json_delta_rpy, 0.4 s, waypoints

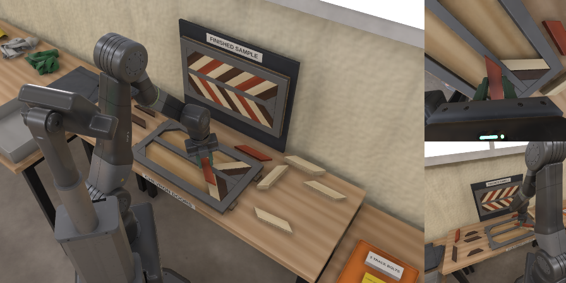R 243 -341 74, 0 -11 -99, 0 -99 11, 30. Base. Camera -690 -170 1124, 70 -15 -70, -21 -98 -1

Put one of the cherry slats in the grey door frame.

{"arm": {"position": {"x": -8.3, "y": 18.2, "z": -22.0}, "rotation": {"roll": 0.3, "pitch": -0.1, "yaw": -3.8}, "grip": 0.18}, "base": {"forward": -0.4, "left": 0.5, "turn_left": 0.0}}
